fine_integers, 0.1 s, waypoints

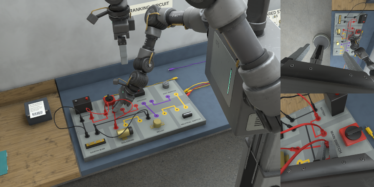R 513 -410 56, 64 4 -77, 6 -100 0, 13. L 451 -80 590, 0 0 -100, 0 -100 0, 110. Base. Camera 470 828 1135, -6 -78 -63, -99 12 -5
51326,-40986,5574,-29307,-881,-10621,1260,45056,-8003,58997,-31380,-58,37,11000,0,0,0

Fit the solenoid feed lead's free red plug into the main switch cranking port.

51319,-41004,5637,-29319,-883,-10606,2760,45061,-7926,58973,-31384,-58,39,11000,1,-1,5
